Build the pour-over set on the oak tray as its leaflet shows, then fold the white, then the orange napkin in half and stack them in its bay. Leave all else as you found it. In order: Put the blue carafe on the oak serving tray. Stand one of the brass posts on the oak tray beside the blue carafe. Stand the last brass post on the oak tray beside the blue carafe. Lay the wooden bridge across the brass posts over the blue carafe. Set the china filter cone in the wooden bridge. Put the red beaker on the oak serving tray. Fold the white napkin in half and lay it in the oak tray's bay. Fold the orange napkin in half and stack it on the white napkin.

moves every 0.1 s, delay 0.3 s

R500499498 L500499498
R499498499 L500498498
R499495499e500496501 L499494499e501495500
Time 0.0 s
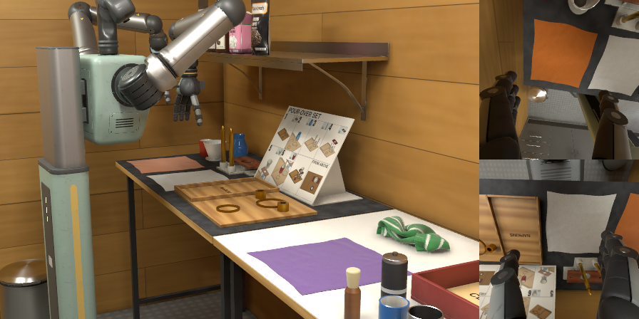C511 R455572793499600500451500587126t500425645i523574647m500574647r477574647e491483729 L418563884500600500550500414126t500576645i523426647m500426647r477426647e344480871

R499490498e501491501 L499489499e501490501
R500485498e501486500 L499485498e502485501
R500481498e500482500 L499481498e502481501
R500478499e500479500 L500477498e502478500
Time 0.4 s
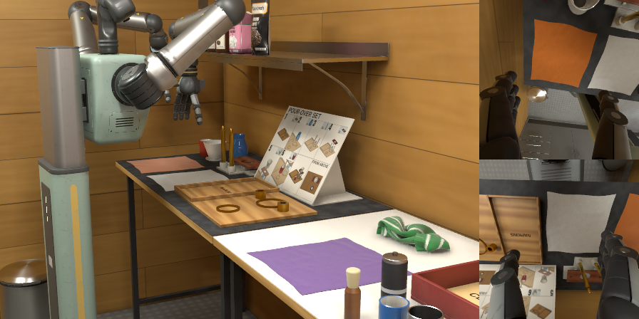C511 R455571793499600500451500587126t500425645i523574647m500574647r477574647e491482729 L418562884500600500550500414126t500576645i523426647m500426647r477426647e344479871

R499474499e499477500 L500473499e502476498
R499475499e499478500 L499474499e502477499
R500476498e500478500 L499476498e502478500
R500478498e500479500 L500478498e502478501
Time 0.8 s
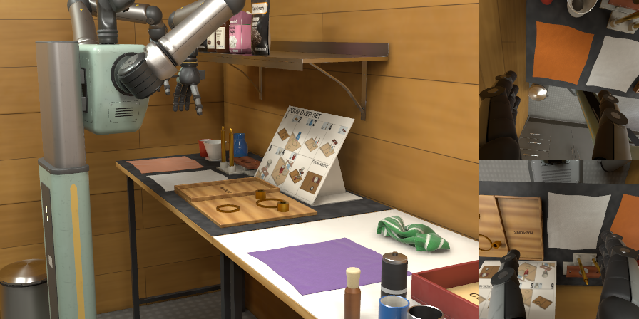C511 R455562793499600500451500587126t500425645i523574647m500574647r477574647e491474729 L418553884500600500550500414126t500576645i523426647m500426647r477426647e344471871

R499479498e500480501 L500479499e502479500
R499480499e500481501 L500480499e502480501
R500480499e500480501 L499479498e501480501
R500478498e500479500 L499477498e501479500
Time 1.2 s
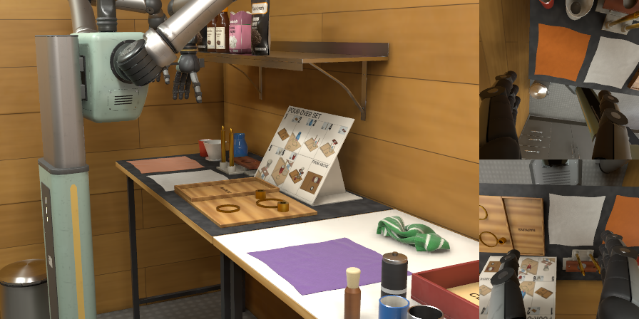C511 R455552793499600500451500587126t500425645i523574647m500574647r477574647e490464729 L418543884500600500550500414126t500576645i523426647m500426647r477426647e344461870

R499479498e500480500 L499478498e502479500
R499480498e501481501 L500480498e502480501
R500479498e501480501 L500479499e502479501
R500478499e500479501 L500478499e502478501
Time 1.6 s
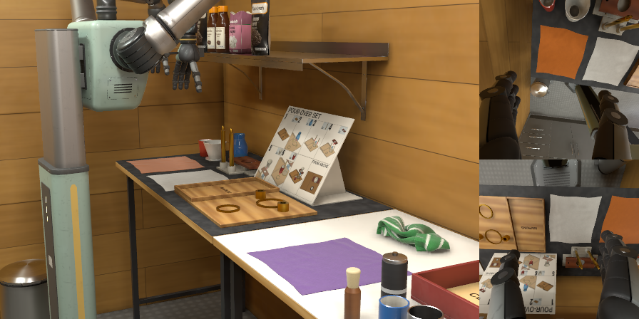C511 R455543793499600500451500587126t500425645i523574647m500574647r477574647e490455729 L418534884500600500550500414126t500576645i523426647m500426647r477426647e344452870

R500478499e500479501 L499477498e502478500
R499478498e500479500 L499477498e502479500
R499480498e500480501 L499479498e502480501
R499479498e500480501 L500479498e502479501
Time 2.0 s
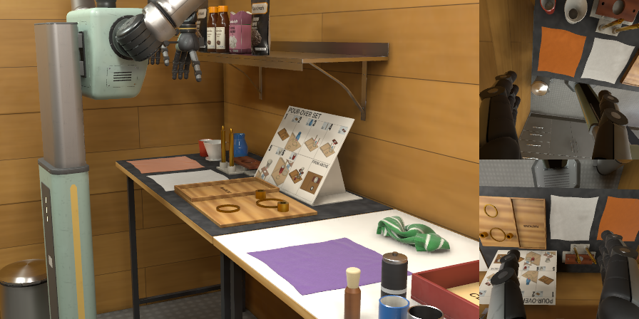C511 R455534793499600500451500587126t500425645i523574647m500574647r477574647e490446729 L418525884500600500550500414126t500576645i523426647m500426647r477426647e344443870

R499479498e501480501 L500479498e502479501
R500479498e501480501 L499479499e502479501
R500479498e500480501 L499479499e502479501
R500479499e500480501 L500478498e502479500
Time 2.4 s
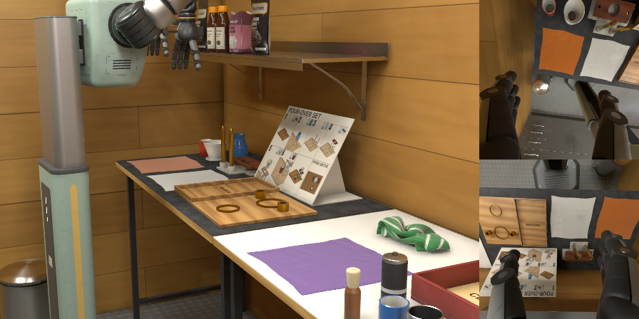C511 R455525793499600500451500587126t500425645i523574647m500574647r477574647e490437729 L418515884500600500550500414126t500576645i523426647m500426647r477426647e344434870

R499479499e500480501 L500478498e502479500
R499481498e501481501 L499480498e502480501
R499485498e502482502 L499484498e502482503
R500491498e502488502 L499490498e502488503
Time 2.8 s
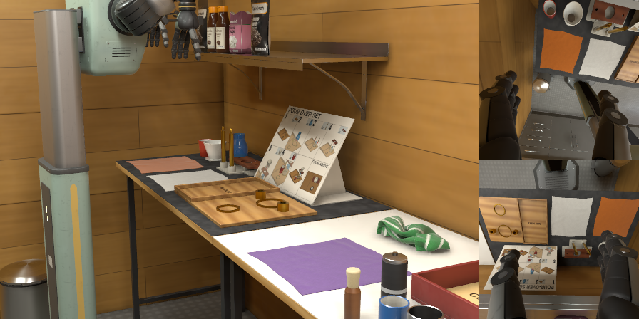C511 R455516793499600500451500587126t500425645i523574647m500574647r477574647e490428729 L418506884500600500550500414126t500576645i523426647m500426647r477426647e344425870

R500495499
L500498498
R499498498
hold
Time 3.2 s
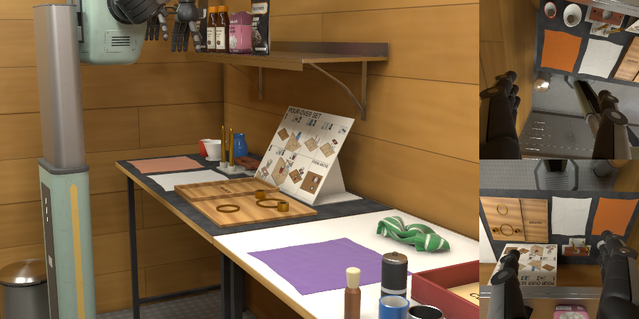C511 R455510793499600500451500587126t500425645i523574647m500574647r477574647e491421729 L418501884500600500550500414126t500576645i523426647m500426647r477426647e344418871

hold
hold
hold
L500501499500499500500
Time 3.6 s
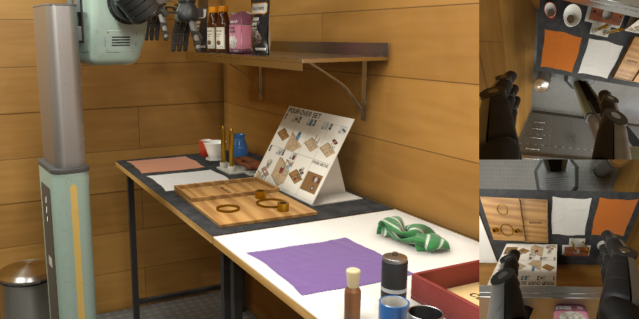C511 R455510793499600500451500587126t500425645i523574647m500574647r477574647e491420729 L418501884500600500550500414126t500576645i523426647m500426647r477426647e344418871

L501504499499497499500
L501507498498494498500
L502510498498492498500
L502513498497491498500
L503516497496489498500
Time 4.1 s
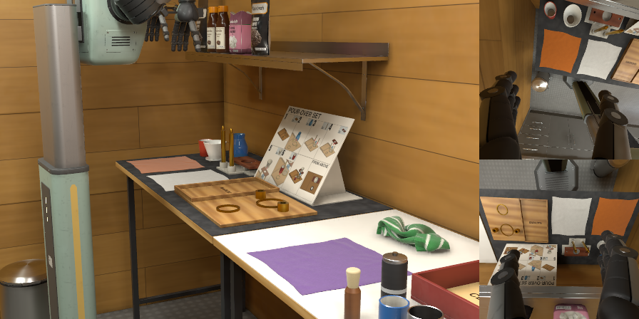C511 R455510793499600500451500587126t500425645i523574647m500574647r477574647e491420729 L418502884501600499553498415126t500576645i523426647m500426647r477426647e344418871

L504519496495486498500
L505522495494484497500
L505524494493482497500
L506527493492479497500
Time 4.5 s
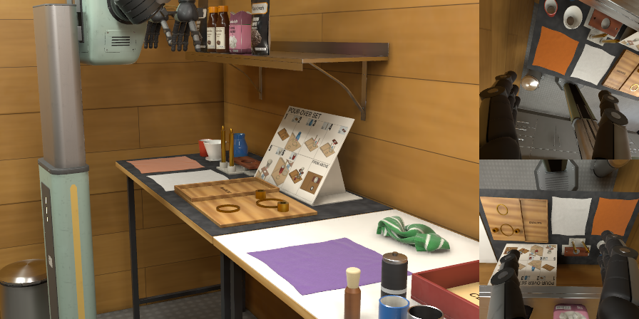C511 R455510793499600500451500587126t500425645i523574647m500574647r477574647e491420729 L420509884505600494565492425126t500576645i523426647m500426647r477426647e343423875

L506529491490477498500
L507530489489476498500e494536516
L507532487489474499500e493539515
L507533485487472499500
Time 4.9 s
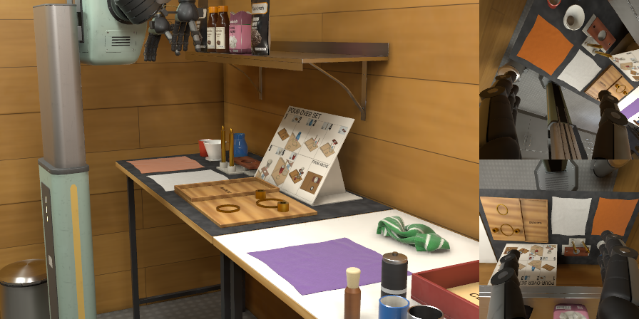C511 R455510793499600500451500587126t500425645i523574647m500574647r477574647e491420729 L423521882512598484584482448126t500576645i523426647m500426647r477426647e341434882

L508533483486470500500
L508534481484468502500
L507535478482466503500
L507534476481465503500
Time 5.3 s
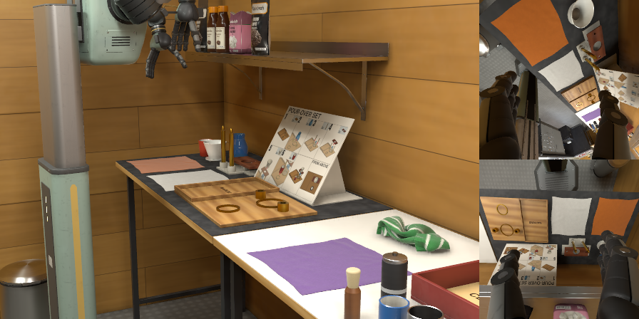C511 R455510793499600500451500587126t500425645i523574647m500574647r477574647e491420729 L426535876522594473596475489126t500576645i523426647m500426647r477426647e338450888

L508533475480464505500
L508532474478464506500e489545494
L507531472476463508500e486548489
L507529471475462509500e485548485
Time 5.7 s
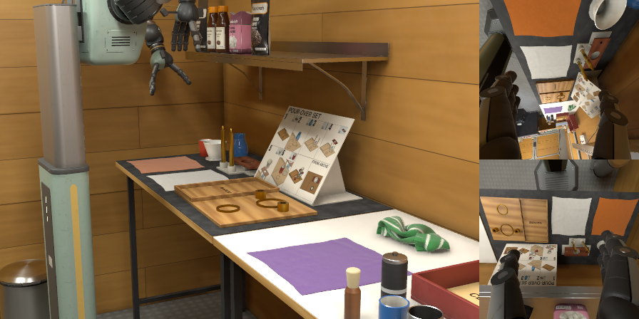C511 R455510793499600500451500587126t500425645i523574647m500574647r477574647e491420729 L431551867535586462588484544126t500576645i523426647m500426647r477426647e333471890

L506528470473461510500e484548480
L506525470472462511500e484547476
L506522471471462511500e485544473
L506521471471463512500
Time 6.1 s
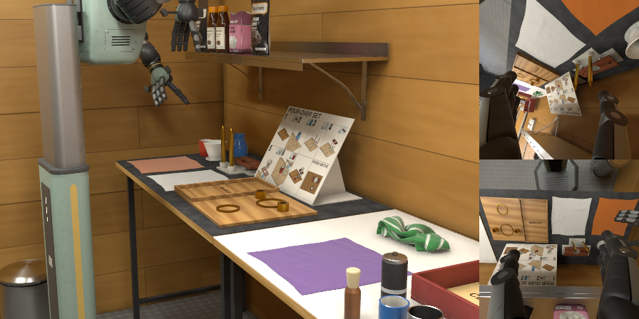C511 R455510793499600500451500587126t500425645i523574647m500574647r477574647e491420729 L434564855548575455551518584126t500576645i523426647m500426647r477426647e327492885

L505520471469463513500
L505517474469464513500
L504516475469465513500
L503515475468466513500
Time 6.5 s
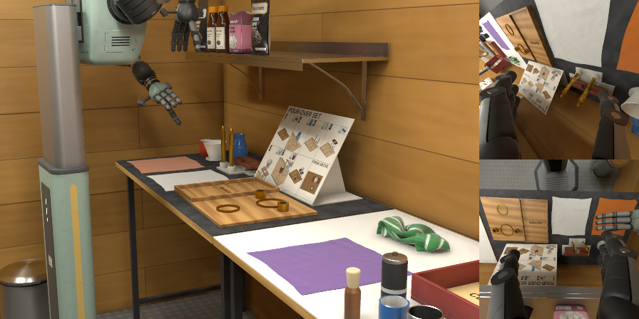C511 R455510793499600500451500587126t500425645i523574647m500574647r477574647e491420729 L438575843562565455494561579126t500576645i523426647m500426647r477426647e320511873

L503513476468466512500
L502512478469468512500
L501511479469470512500
L501509481470471511500
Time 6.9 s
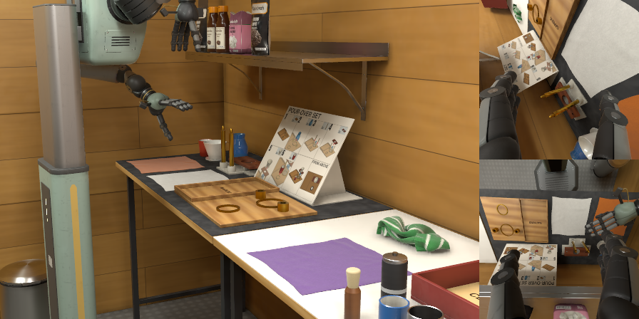C511 R455510793499600500451500587126t500425645i523574647m500574647r477574647e491420729 L440582833572557461450582527126t500576645i523426647m500426647r477426647e315526857

L501508482471472510500
L500508483473473510500
L500507485474475509500
L499506486476477508500
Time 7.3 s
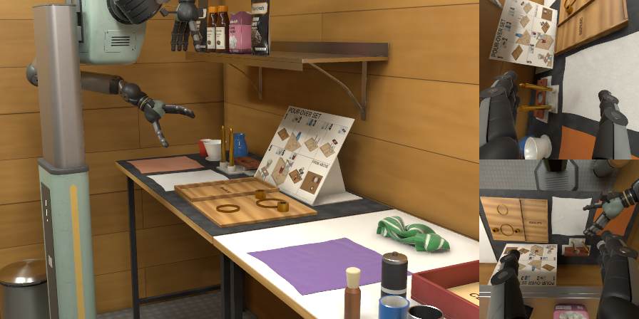C511 R455510793499600500451500587126t500425645i523574647m500574647r477574647e491420729 L441586824578554469438570464126t500576645i523426647m500426647r477426647e311534838

L499506488478479508500
L499505489480481507500
L499504490482483505500
L498503491484485505500
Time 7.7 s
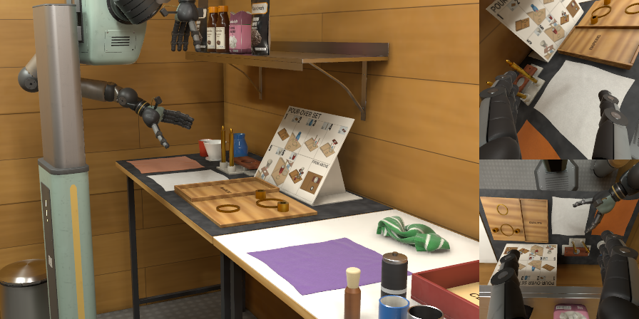C511 R455510793499600500451500587126t500425645i523574647m500574647r477574647e491420729 L441590818581555478452539422126t500576645i523426647m500426647r477426647e309538821

L498502493487487504500
L499502494489490503500
L499502495492493502500
L499501496494494502500
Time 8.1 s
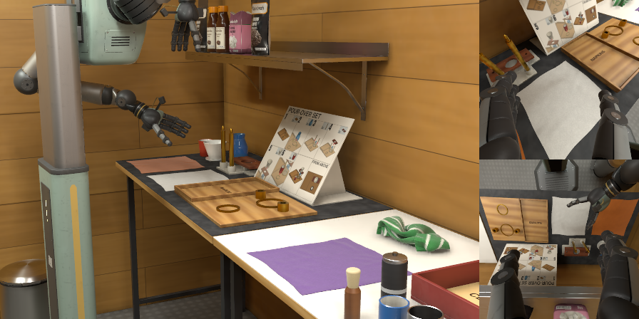C511 R455510793499600500451500587126t500425645i523574647m500574647r477574647e491420729 L441592815581556483471512405126t500576645i523426647m500426647r477426647e309539810

hold
L500499499499499500500
hold
hold
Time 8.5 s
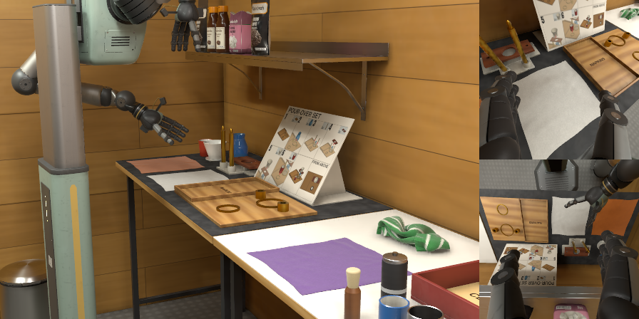C511 R455510793499600500451500587126t500425645i523574647m500574647r477574647e491420729 L440593813581557485482500402126t500576645i523426647m500426647r477426647e309539804

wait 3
L499499498
hold
L499499498
hold
hold
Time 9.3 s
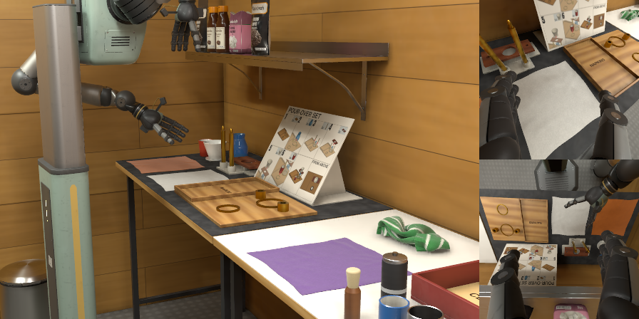C511 R455510793499600500451500587126t500425645i523574647m500574647r477574647e491420729 L440592813581557485482500402126t500576645i523426647m500426647r477426647e309539804

hold
B499499495
B496498486
B493497476
B491496466
B489494456
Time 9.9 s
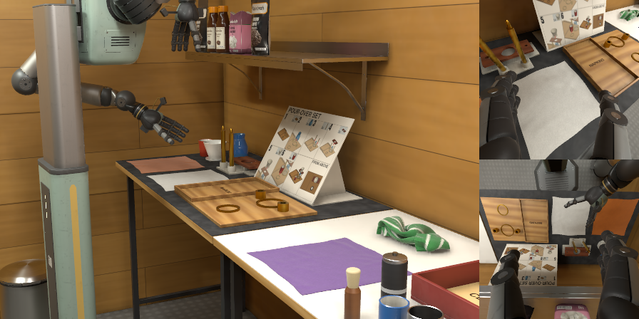C511 R455510792499600500452500588126t500425645i523574647m500574647r477574647e491420729 L441593812581557484481500402126t500576645i523426647m500426647r477426647e309539804

B486493447
B483492439
B482491433
B481491428
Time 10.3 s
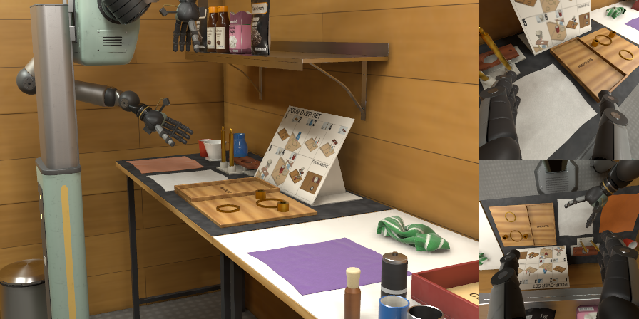C511 R456510780499600500462500592126t500425645i523574647m500574647r477574647e486420715 L444592802578557475470500405126t500576645i523426647m500426647r477426647e312539807

B479490423
B478490420
B479490421
B479491422
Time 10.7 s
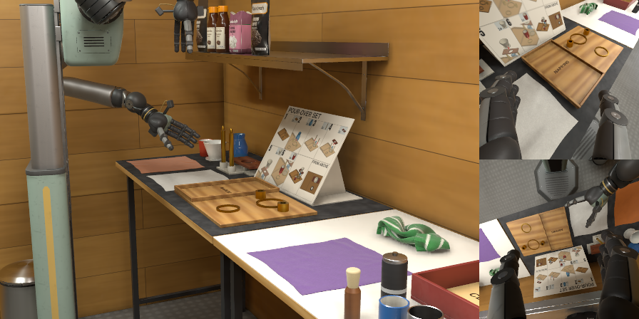C511 R456510757499600500482500598126t500425645i523574647m500574647r477574647e472420688 L449592780571557460451500413126t500576645i523426647m500426647r477426647e320539813

B480491424
B480491425
B482491431
B483492438
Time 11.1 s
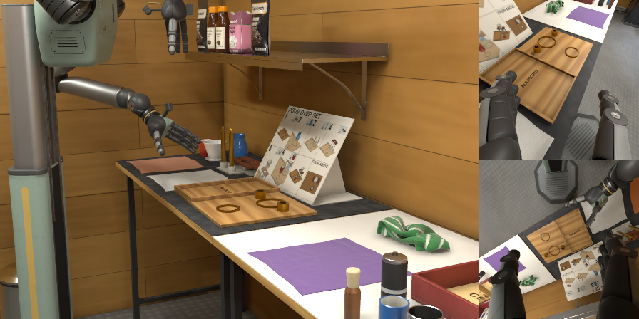C511 R449510731499600501506499600126t500425645i523574647m500574647r477574647e448420661 L447592755560557444432500427126t500576645i523426647m500426647r477426647e330539818

B485493444
B487494451
B490495462
B493496472
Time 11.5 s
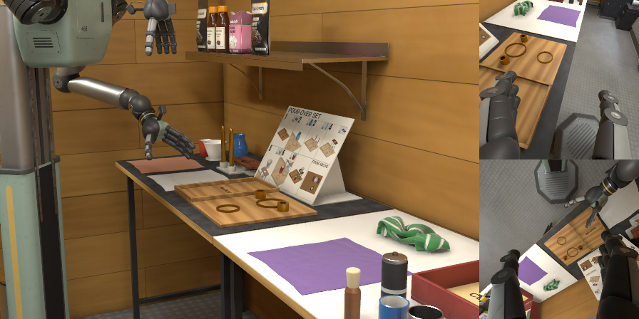C511 R438510711499600501526499597126t500425645i523574647m500574647r477574647e422420642 L442592735547557433418500442126t500576645i523426647m500426647r477426647e340539820

B495497481
hold
hold
hold
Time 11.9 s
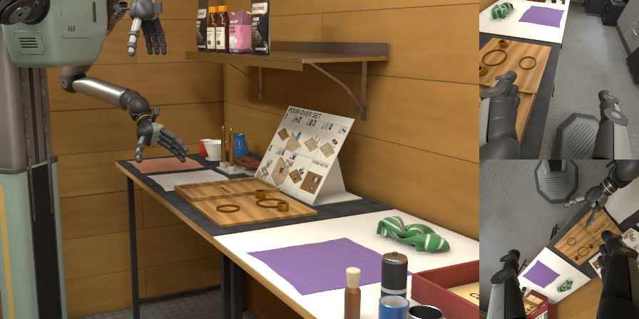C511 R431510701500600501536500593126t500425645i523574647m500574647r477574647e406420633 L437592725540557428412500452126t500576645i523426647m500426647r477426647e346539821

hold
hold
hold
hold
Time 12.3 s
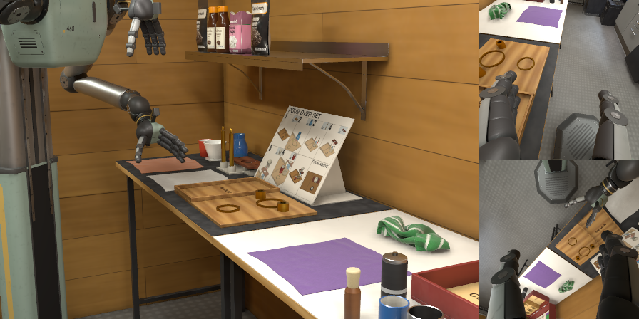C511 R431510701499600501537500593126t500425645i523574647m500574647r477574647e404420633 L437593725539557428412500452126t500576645i523426647m500426647r477426647e347539821

hold
hold
hold
hold
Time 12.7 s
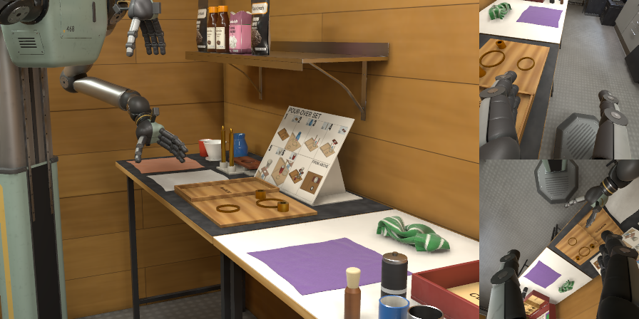C511 R431510701499600501537500593126t500425645i523574647m500574647r477574647e404420633 L437592725539557428412500452126t500576645i523426647m500426647r477426647e347539821

R499500502501500500500
R499500505503500500500
R500501507504501500500e506510495
R502502509505501499500e508514494
R503502512507501499500e509516493
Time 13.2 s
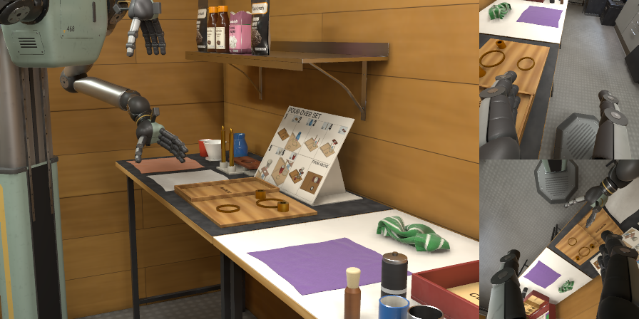C511 R431510701499600501537499593126t500425645i523574647m500574647r477574647e404421633 L437592725539557428412500452126t500576645i523426647m500426647r477426647e347539821

R504501515508502499500e509518491
R504501516509503500500e510522490
R505501518511504500500e510525488
R506500519513505500500e510529487
